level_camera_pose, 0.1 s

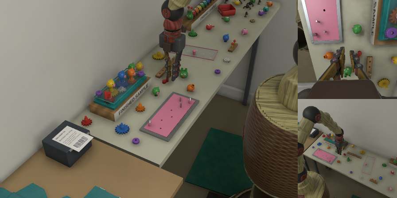R 74 854 1240, 1 100 -1, -86 1 51, 15. Base. Camera 931, -1 62 78, 100 2 0
R519713560501600499414501551015 B500500500

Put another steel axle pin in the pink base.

R516715575501600500414501551015
